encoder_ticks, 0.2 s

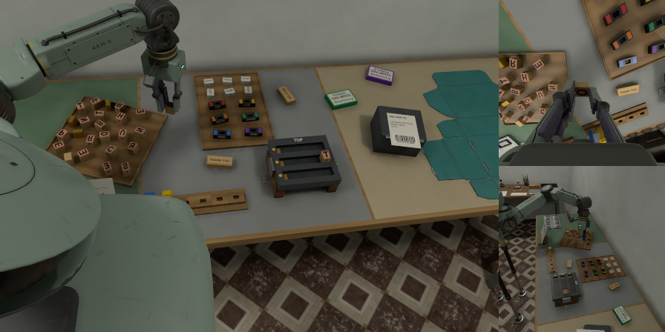R joints -37 110 83 95 -112 -94 -39, 717 -125 129, -1 -2 -100, -37 -93 2, 23. Torso joints 607. Base. Camera -33 -188 865, 59 -12 -80, -11 -99 7
1625,3302,2994,3134,772,979,1607,23,607,0,0,2048

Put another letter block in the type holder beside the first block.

1708,3295,2987,3139,763,981,1654,19,608,0,0,2048
